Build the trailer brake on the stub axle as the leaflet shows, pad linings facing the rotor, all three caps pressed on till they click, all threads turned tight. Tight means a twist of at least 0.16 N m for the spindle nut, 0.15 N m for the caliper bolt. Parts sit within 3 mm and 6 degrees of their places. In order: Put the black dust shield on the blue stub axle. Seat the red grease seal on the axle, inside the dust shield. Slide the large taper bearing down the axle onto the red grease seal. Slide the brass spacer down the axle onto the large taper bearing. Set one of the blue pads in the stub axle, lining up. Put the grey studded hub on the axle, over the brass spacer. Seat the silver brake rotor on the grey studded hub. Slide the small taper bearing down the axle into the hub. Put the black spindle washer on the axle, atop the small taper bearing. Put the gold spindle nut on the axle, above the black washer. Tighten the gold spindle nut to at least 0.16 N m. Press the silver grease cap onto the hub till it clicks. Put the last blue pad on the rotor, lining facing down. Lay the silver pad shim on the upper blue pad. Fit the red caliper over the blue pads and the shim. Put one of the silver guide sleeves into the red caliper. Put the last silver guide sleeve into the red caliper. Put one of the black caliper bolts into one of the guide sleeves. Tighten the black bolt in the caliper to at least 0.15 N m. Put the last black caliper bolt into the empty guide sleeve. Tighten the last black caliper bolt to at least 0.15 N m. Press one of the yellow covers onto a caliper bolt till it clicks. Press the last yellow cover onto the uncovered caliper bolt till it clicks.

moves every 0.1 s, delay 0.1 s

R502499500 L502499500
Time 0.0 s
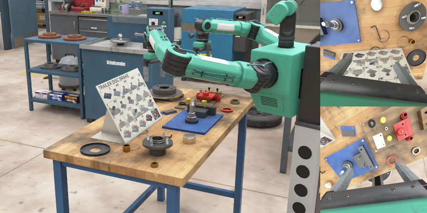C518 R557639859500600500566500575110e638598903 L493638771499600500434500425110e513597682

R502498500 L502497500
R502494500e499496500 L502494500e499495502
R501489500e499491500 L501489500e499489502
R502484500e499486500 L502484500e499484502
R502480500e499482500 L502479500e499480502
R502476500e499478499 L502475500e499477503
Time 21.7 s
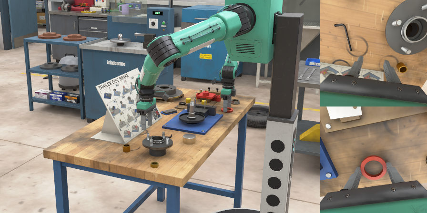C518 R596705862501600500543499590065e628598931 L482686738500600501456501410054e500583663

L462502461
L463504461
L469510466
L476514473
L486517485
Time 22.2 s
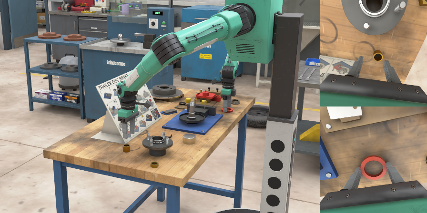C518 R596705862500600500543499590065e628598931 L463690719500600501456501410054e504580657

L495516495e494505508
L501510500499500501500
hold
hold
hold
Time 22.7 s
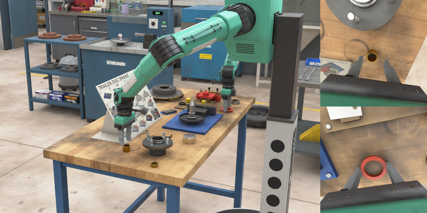C518 R596705862501600500543499590065e628598931 L460696717500600500456500410054e503582659

hold
hold
L501499501
hold
L501499501
hold
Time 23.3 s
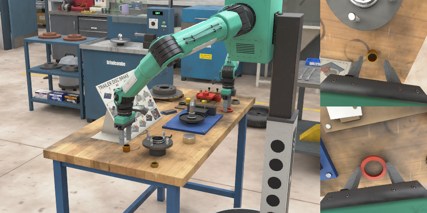C518 R596705862501600500543499590065e628598931 L460696717500600500456500410054e503582659

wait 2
R500489499
R499478498e500489504
R492468491
R484463482
R475464474
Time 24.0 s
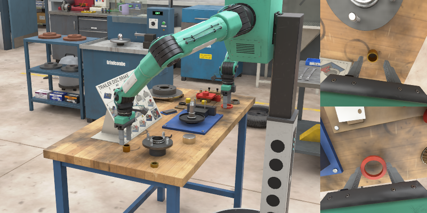C518 R594698861500600500543500590065e628595932 L460696717500600500456500410054e503582659

R471468469e458508492
R468473466e449510488
R466476465
R466478464
R466479463
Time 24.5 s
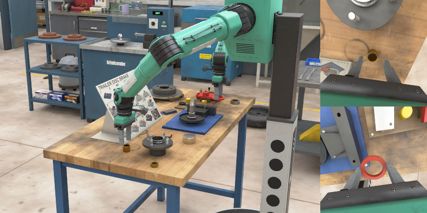C518 R578682845501600500543499590065e607599928 L460696717500600500456500410054e503582659

R466481463e447508474
R465481463e448504472
R465481464e451501470
R465482464
R465484463500500501500
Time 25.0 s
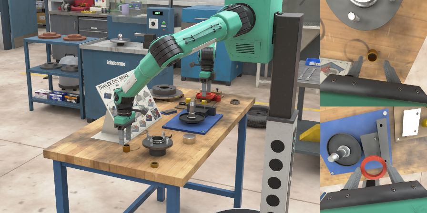C518 R559671826501600501543499590065e579603914 L460696717500600500456500410054e503582659

R466487464
R470495468
R477504475e478503474
R488512487
R496514496
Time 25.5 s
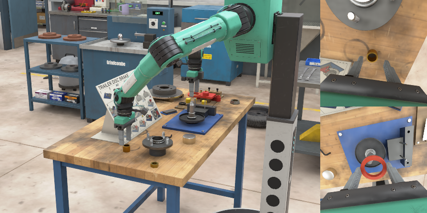C518 R542668808500600501543499590065e561605898 L460696717500600500456500410054e503582659

R501510501
R502503501
hold
hold
R501511500
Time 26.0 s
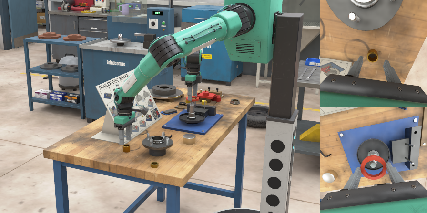C518 R540672807500600500543500590065e561607896 L460696717500600500456500410054e503582659

R501523500
R502531500500500499500
R502532500
R501530500e504511495
R501525500e503508496
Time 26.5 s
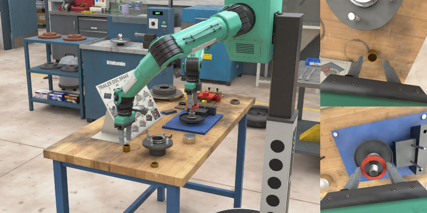C518 R540684807501600501543499590065e564613894 L460696717500600500456500410054e503582659

R501514500
hold
hold
hold
hold
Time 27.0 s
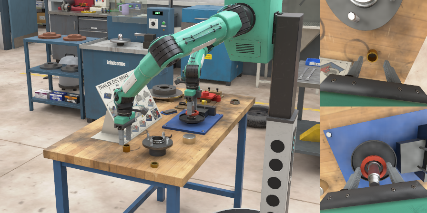C518 R540691807501600501543499590065e565615893 L460696717500600500456500410054e503582659

R501504501499500500500
R500508501
R501510501
R501509501
R501509501
R501508500
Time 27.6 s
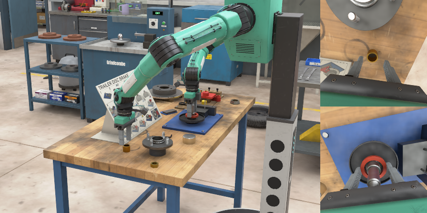C518 R540695807501600500543500590065e566617893 L460696717500600500456500410054e503582659

R501506500
hold
hold
hold
R501501500500500500513
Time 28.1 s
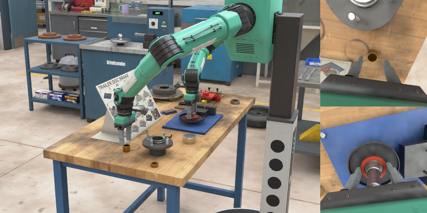C518 R540697807501600500543499590065e566618892 L460696717500600500456500410054e503582659

hold
hold
hold
R502498500500500500500
R502491500500500501500
R502488501501500501475
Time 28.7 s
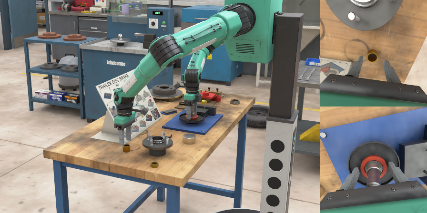C518 R540696807501600500543500590078e566618892 L460696717500600500456500410054e503582659

R502492501
hold
hold
R501502500
R501507500
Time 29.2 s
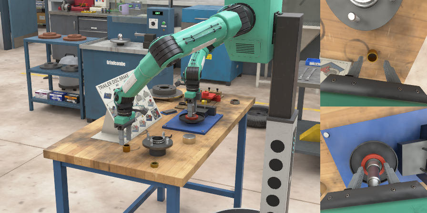C518 R540694807500600501543499590053e566617893 L460696717500600500456500410054e503582659

R501511501e500502498
R501513501e500503498
R501511500e501504498
Re501504498
hold
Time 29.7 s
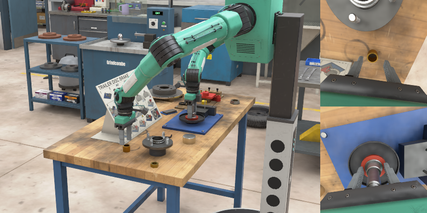C518 R540696807500600501543499590053e566617892 L460695717499600500456500410054e503582659

hold
hold
R501501501
R501491501
R501480500
R502472500
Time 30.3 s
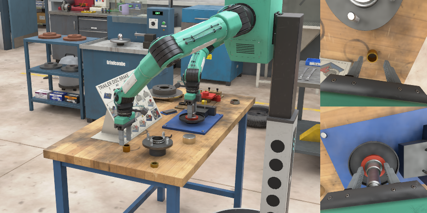C518 R540695807500600501543499590053e566617892 L460696717500600500456500410054e503582659

R503470501e494486506
R502471501e493485505
R501471501e493486504
R501472501e495488505
R505473506e498487508
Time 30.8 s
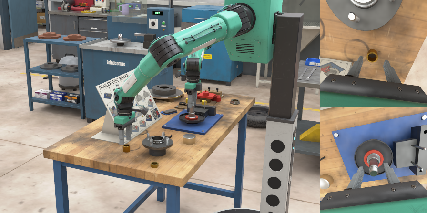C518 R540681807500600501543500590053e563611895 L460696717500600500456500410054e503582659

R510475512e504488514
R521485525e516489526
R531494538500500500529e529490536
R536501545e539490541
R536505545e545491540
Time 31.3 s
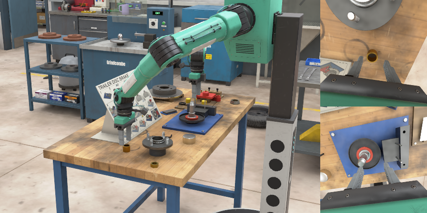C518 R548671817500600501543499590059e569605906 L460696717500600500456500410054e503582659

R536508545e549489538
R536509545e551486535
R536509544e554484533
R536509544e558483529
R535510545e561480526
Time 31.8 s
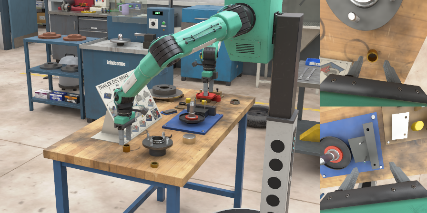C518 R567675840500600500543500590082e596598925 L460696717500600500456500410054e503582659

R535510545e562477522
R536510545e564475518
R536509545500501500500e564473512
R535509544e562472507
R536510545e560471502
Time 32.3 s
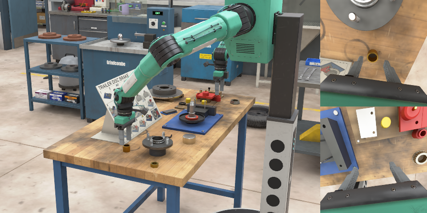C518 R585680863500600500543500590082e629586935 L460696717500600500456500410054e503582659

R536510544
R535511544
R534513543
R533515543
R530519538
